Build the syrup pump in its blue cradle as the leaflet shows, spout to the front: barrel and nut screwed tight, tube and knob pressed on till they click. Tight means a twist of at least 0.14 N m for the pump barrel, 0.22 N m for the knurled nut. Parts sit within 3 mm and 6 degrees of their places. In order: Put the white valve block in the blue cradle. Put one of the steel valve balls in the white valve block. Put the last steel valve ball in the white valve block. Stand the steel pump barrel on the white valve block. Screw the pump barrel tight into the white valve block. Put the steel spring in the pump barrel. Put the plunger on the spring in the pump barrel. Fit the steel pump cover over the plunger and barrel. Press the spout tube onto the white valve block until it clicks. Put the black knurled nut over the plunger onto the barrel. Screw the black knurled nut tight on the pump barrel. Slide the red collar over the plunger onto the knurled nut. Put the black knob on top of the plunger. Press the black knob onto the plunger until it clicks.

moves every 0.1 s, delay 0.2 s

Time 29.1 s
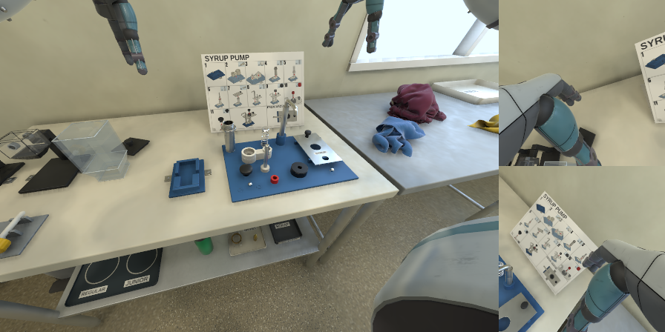C543 R572517402501600500446501584119t521486652i530630654m506630655e650525311 L423524381500600500554500416119t522514652i530370654m506370654e380512267

hold
B496498500
B487492500
B474483500
B463475500
B455470500
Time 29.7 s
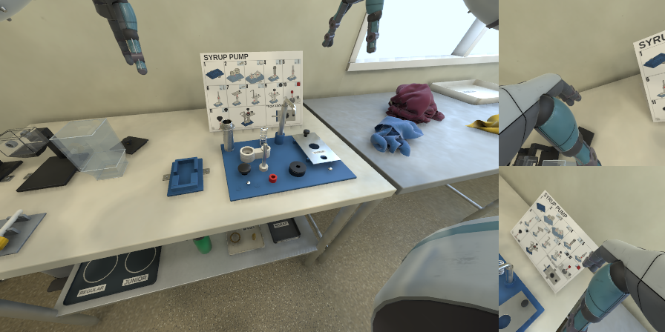C543 R572517402501600499446501584119t521486652i530630654m506630655e651524311 L423525381501600500554500416119t522514652i530370654m506370654e380512267

B451468500
B452469501
B457473501
B466479500
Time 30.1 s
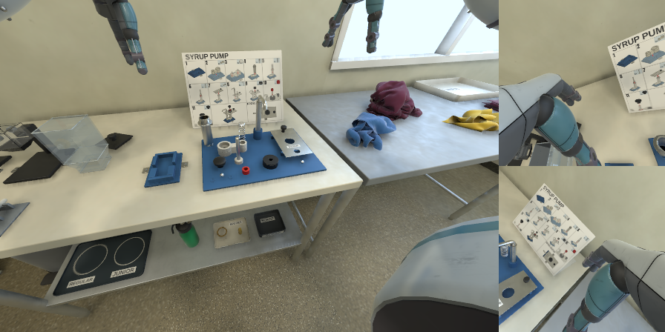C543 R572517402501600500446501584119t521486652i530630654m506630655e650525311 L423524381500600500554500416119t522514652i530370654m506370654e380512268

B478486500
B491494500
hold
hold
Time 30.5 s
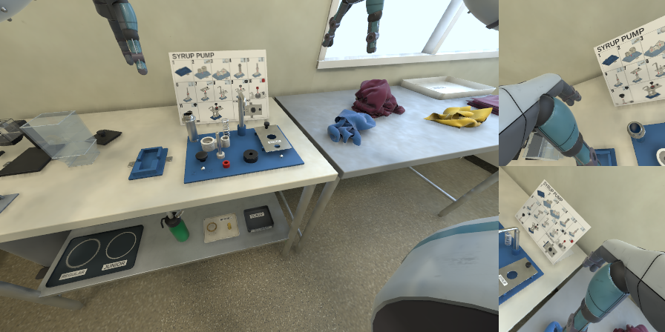C543 R572517402500600500446500584119t521486652i530630654m506630655e649525312 L423523381499600501554501416119t522514652i530370654m506370654e379512268

hold
hold
hold
hold
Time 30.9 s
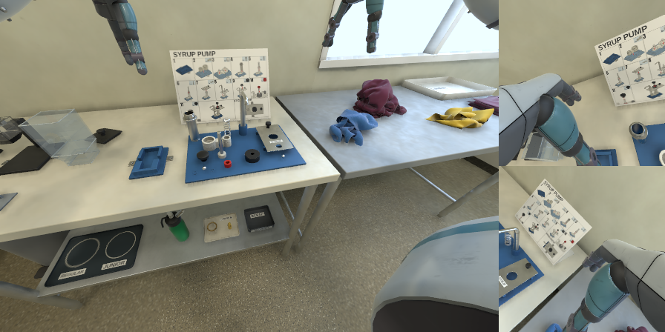C543 R572517402501600500446501584119t521486652i530630654m506630655e651525310 L423524381500600500554500416119t522514652i530370654m506370654e381512267

hold
hold
hold
hold
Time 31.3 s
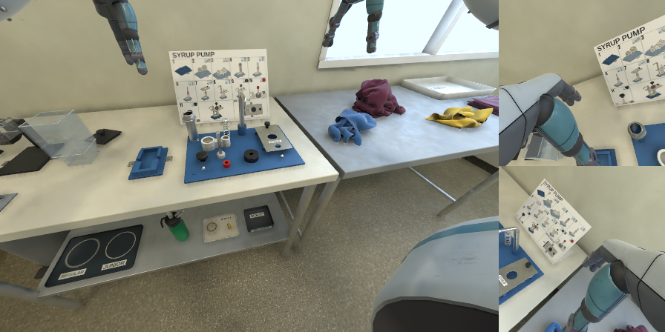C543 R572517402501600500446501584119t521486652i530630654m506630655e651525311 L423524381500600500554500416119t522514652i530370654m506370654e380512267

R501498499 L501497500e501504502
R500492499e501490498 L501491500e505512508
R500483500e502479496 L501483499e508513511
R500474500501500500500e502469494 L500475499e512509511
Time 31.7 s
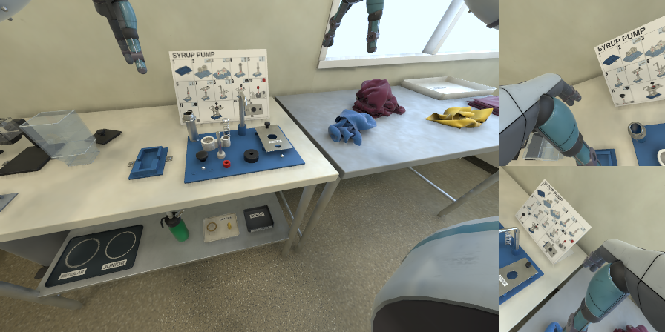C543 R572516402501600500446501584119t521486652i530630654m506630655e650525311 L423523381500600500554500416119t522514652i530370654m506370654e380513268

R500473499e502467494 L500473499500500501500e513503511
R500474499e502468494 L501475500e512498509
R500479500e502472495 L500479500e510495507
R500480500e502473495 L500480501500500500500e510495506
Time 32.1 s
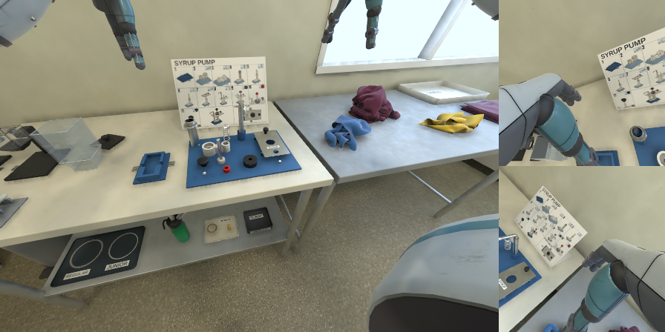C543 R571514404501600500446500584119t521486652i530630654m506630655e650522311 L422521382500600501554501416119t522514652i530370654m506370654e384525275

R499479500e502473495 L500480501e510494506
R500480500e501474496 L500481500e510494506
R500483501e501476496 L500484500e511496506
R500485501e502476496 L499486501e512499506
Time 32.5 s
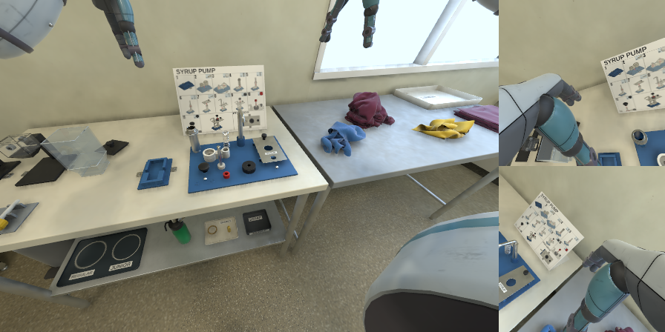C543 R570514405501600500446500584119t521486652i530630654m506630655e650518310 L421521384500600501554501416119t522514652i530370654m506370654e387531279

R499490501e502481497 L500491502e513504507
R499498501 L500499501e511510507
R500502501499500500500 L500503501499500500500
L500502501
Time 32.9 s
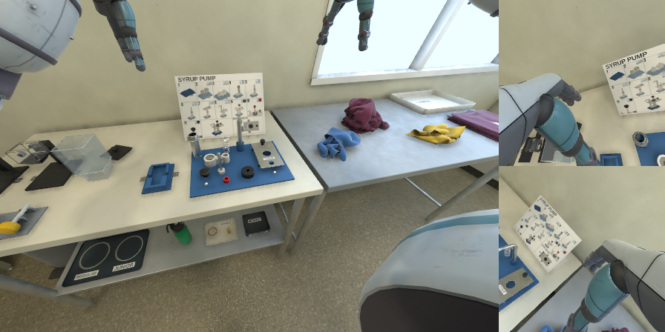C543 R569517407501600500447500585119t521486652i530630654m506630655e649516310 L420524386500600501554501416119t522514652i530370654m506370654e391539283

hold
R500499499
L504498499500498500500t500498501i500502501m500503500
L515500499500494500500t500494501i500506501m500506500e503491502
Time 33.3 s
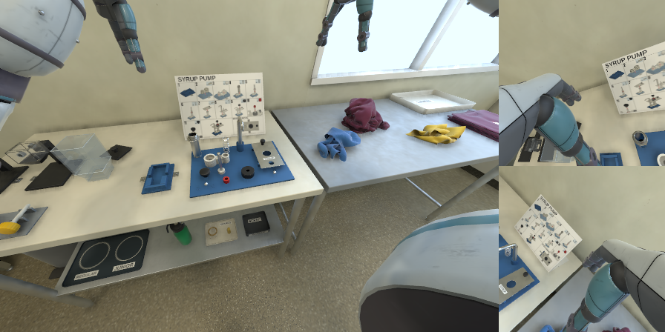C543 R569517407501600499447501585119t521486652i530630654m506630655e649515310 L420524386500600500554500416119t522514652i530370654m506370654e392541284

L527504500500489501500t500491501i500509501m500509500e505485503
L535509500500481501500t500490501i500510500m500511500e510478506
L539516500500475500500t500490500i500510500m500511500e511465506
L540523499500472500500t500489500i500510500m500511500e511450503
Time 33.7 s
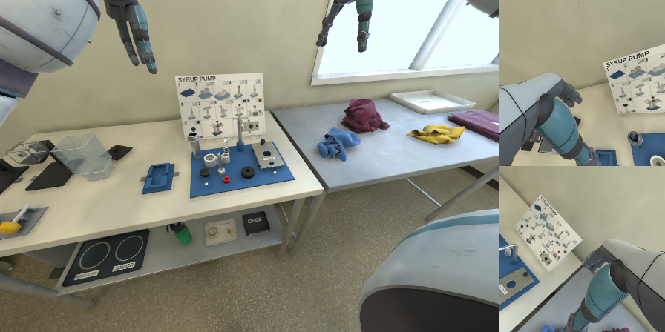C543 R569517407501600499447501585119t521486652i530630654m506630655e649515310 L427526386500600500563500423108t522506653i530379655m506377654e394537285

Re500500500 L535532498499470500500t500489500i500510500m500511500e515446502
L529536499500469499500t499489500i500511500m500511500e522451505
L524541500500468499500t500489500i500511500m500511500e528460507
L520543501500469500500t500490500i500511500m500511500e533471511
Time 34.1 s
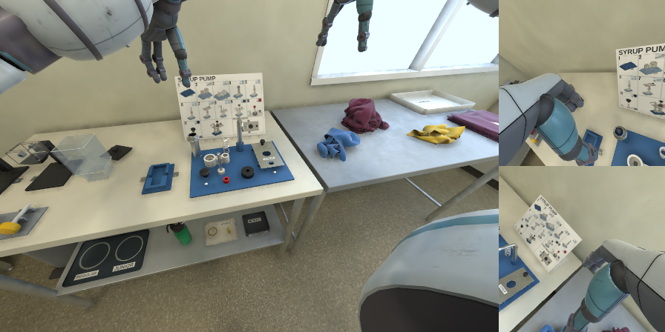C543 R569517407501600499447501585119t521486652i530630654m506630655e649515310 L443537385499600500589501455081t522493653i530392655m506391654e399520287

L516545500500469500500t500492500i500504500m500505500e534482513
L513545500500469500500t500498500i500504500m500504500e534489513
L510546500500469500500t500498500e534499515
L508546500500469500500t500496499i500505499m500503499e533508516
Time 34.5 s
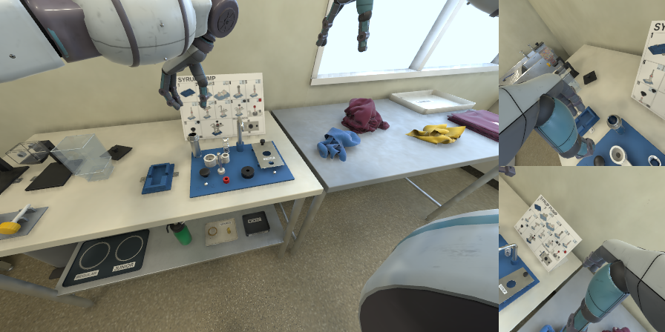C543 R569517407501600500447501585119t521486652i530630654m506630655e649515310 L451556385500600501600500499059t521482653i530402655m506402654e412507291

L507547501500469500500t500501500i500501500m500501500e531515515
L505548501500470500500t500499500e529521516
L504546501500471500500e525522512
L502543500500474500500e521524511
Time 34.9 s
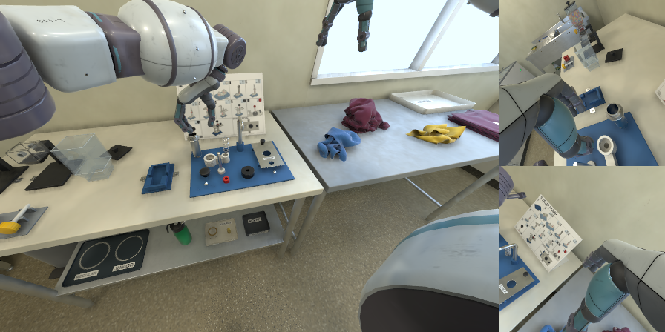C543 R569517407501600499447501585119t521486652i530630654m506630655e649515310 L454575385500600501590500544055t521480653i530405654m506404654e425509297

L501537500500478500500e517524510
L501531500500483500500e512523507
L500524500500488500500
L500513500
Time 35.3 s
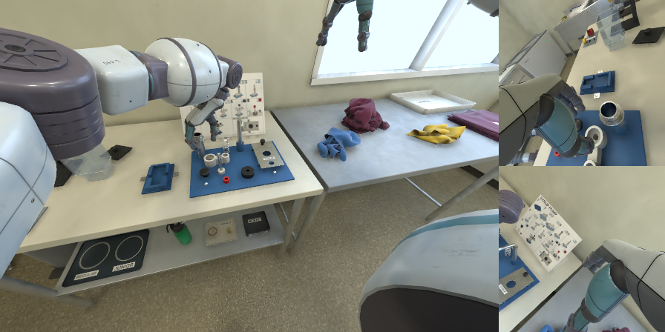C543 R569517407501600500447501585119t521486652i530630654m506630655e649515310 L455593385500600501569500573055t522480653i530404655m506404654e435519302

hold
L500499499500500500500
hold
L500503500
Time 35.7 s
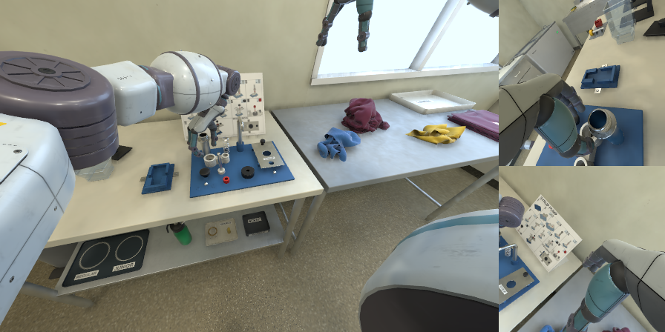C543 R569517407501600500447501585119t521486652i530630654m506630655e649515310 L455598385500600500563500578055t522480653i530404655m506404654e437525303

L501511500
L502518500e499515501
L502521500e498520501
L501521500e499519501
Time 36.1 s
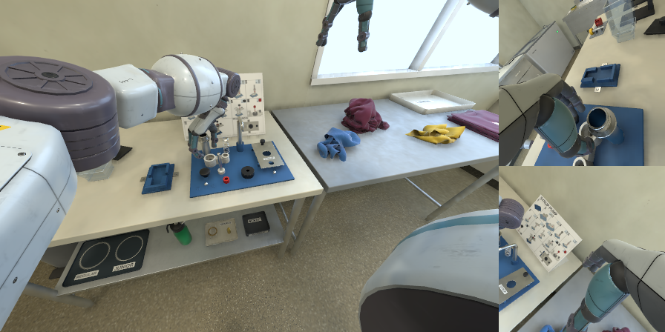C543 R569517407501600500447501585119t521486652i530630654m506630655e649515310 L456601385500600500563500578055t522480653i530404655m506404654e436526303

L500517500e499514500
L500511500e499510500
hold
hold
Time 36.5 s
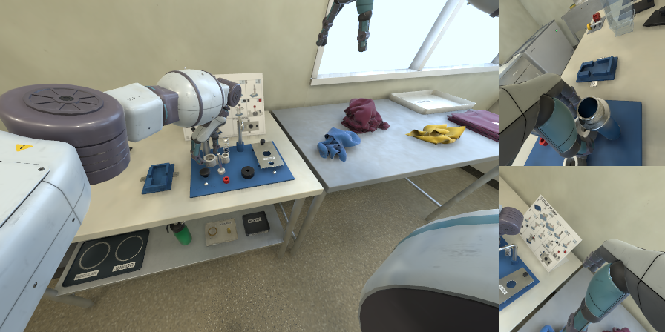C543 R569517407501600500447501585119t521486652i530630654m506630655e649515310 L456609385500600500563500578055t522480653i530404655m506404654e436534304

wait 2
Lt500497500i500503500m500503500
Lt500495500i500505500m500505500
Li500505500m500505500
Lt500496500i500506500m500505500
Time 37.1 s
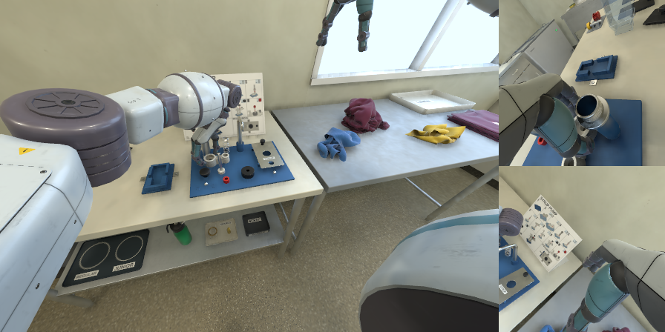C543 R569517407501600500447501585119t521486652i530630654m506630655e649515310 L456609385500600500563500578054t522479653i530405655m506405654e436534304

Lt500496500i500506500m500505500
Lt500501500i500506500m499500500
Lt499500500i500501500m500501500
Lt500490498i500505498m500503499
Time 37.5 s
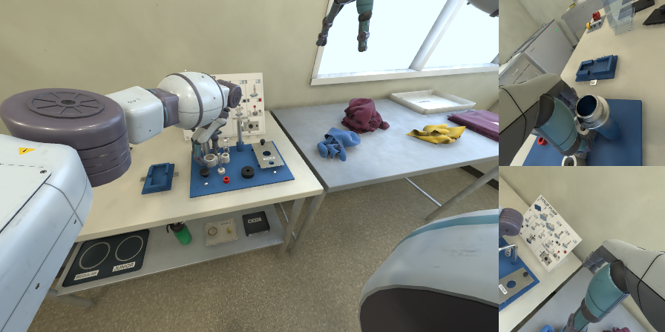C543 R569517407501600500447501585119t521486652i530630654m506630655e649515310 L456609385500600500563500578044t522475653i530412655m506410655e436534304

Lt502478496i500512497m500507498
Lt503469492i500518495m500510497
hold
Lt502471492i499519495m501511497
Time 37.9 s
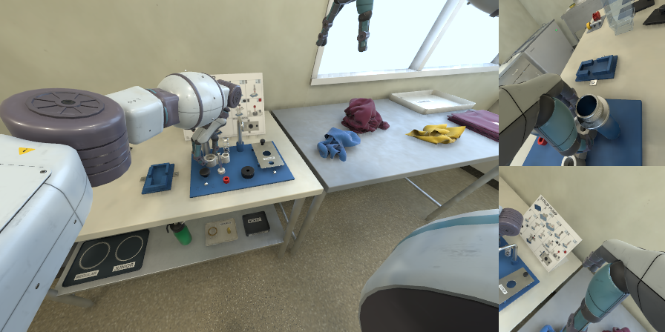C543 R569517407501600500447501585119t521486652i530630654m506630655e649515310 L456609385500600500563500578040t522473653i530414654m505411654e436534304

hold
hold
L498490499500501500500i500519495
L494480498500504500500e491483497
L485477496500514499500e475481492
